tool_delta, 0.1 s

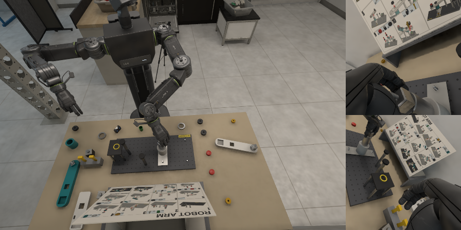R -498 615 489, -1 100 1, 60 1 -80, 46, tips 13 10 104, 20 69 106, 5 68 105, -8 34 55, -18 33 50. L -90 764 376, 1 100 0, -60 1 80, 34, tips 13 -16 104, 18 -63 106, 3 -62 106, -10 -56 102, -23 -58 92. Base. Camera 899, -2 81 59, 100 3 0

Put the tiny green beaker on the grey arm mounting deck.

R546524544499501494493t500505500i500498500m500497500r500500500l500499500 L478503466500500503518t500510500i500491500m500491500r500488500l500487500 B500500500
